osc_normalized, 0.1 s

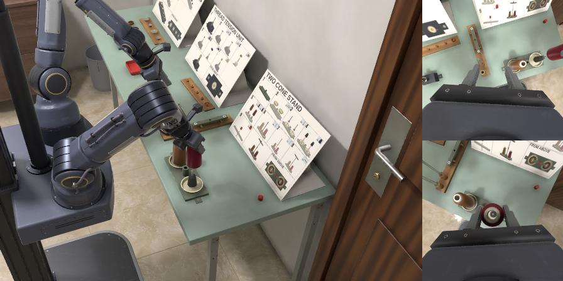R 456 -91 205, 44 24 -86, 50 -87 1, 47. L 453 175 264, 47 -17 -87, -35 -94 0, 59. Base. Camera 15 -1174 1302, 31 67 -67, 92 -39 4

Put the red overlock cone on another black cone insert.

[0.000, 0.002, -0.007, 0.000, 0.000, 0.000, 0.33, 0.000, 0.000, 0.000, 0.000, 0.000, 0.000, -0.07, 0.000, 0.000, 0.000]
